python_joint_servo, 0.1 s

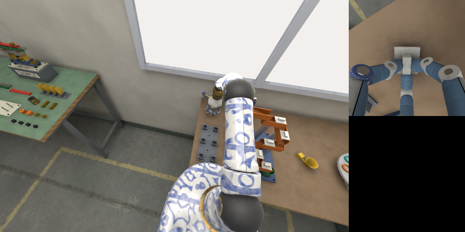R joints -7 64 -4 70 5 46 61, 636 53 29, 0 0 -100, 52 -85 0, 11, tips 0 -14 146, 12 7 146, -12 6 146. Torso joints 582. Base. Camera 10 168 815, 55 13 -82, 24 -97 0
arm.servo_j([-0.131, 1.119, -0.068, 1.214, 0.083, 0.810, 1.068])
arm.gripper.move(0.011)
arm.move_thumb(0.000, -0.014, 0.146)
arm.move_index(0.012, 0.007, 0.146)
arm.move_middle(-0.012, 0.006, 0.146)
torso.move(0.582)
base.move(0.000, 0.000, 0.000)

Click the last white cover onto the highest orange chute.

arm.servo_j([-0.131, 1.105, -0.069, 1.223, 0.083, 0.817, 1.067])
arm.gripper.move(0.000)
arm.move_thumb(0.000, -0.010, 0.144)
arm.move_index(0.007, 0.003, 0.143)
arm.move_middle(-0.008, 0.004, 0.144)
